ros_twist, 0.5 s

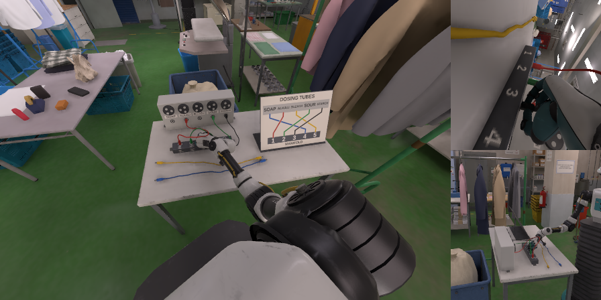R 631 -294 865, 81 -34 -47, 43 90 8, 0, tips 14 37 105, 18 60 109, 6 45 63, -10 43 56, -22 42 51. Base. Head -35 50. Camera 55 -45 1507, 52 -37 -77, -58 -81 0

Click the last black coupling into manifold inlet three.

twist: {linear: {x: 0.008, y: 0.006, z: 0.022}, angular: {x: 0.00, y: -0.01, z: -0.01}}
gripper: {position: 0.000}
thumb: {thumb_x: 0.000, thumb_y: 0.000, thumb_z: 0.000}
index: {index_x: 0.000, index_y: 0.000, index_z: 0.000}
middle: {middle_x: 0.000, middle_y: 0.000, middle_z: 0.000}
ring: {ring_x: 0.000, ring_y: 0.000, ring_z: 0.000}
little: {little_x: 0.000, little_y: 0.000, little_z: 0.000}
cmd_vel: {linear: {x: 0.000, y: 0.000}, angular: {z: 0.000}}
head: {pan: 0.00, tilt: 0.00}
